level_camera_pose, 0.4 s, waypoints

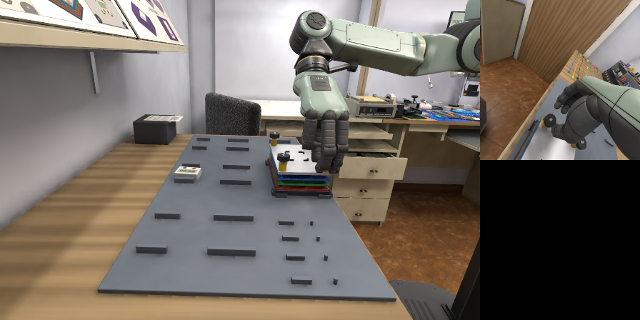R 165 185 505, 0 100 0, 1 0 -100, 32, tips 16 32 148, 31 83 150, 8 84 150, -13 48 80. Base. Camera 281, 1 36 93, 100 -3 0
R541546376500600500501500400032t500500500i500500500m500500500r500500500 B500500500

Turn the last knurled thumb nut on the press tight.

R545546381500600500501500400037t503496501
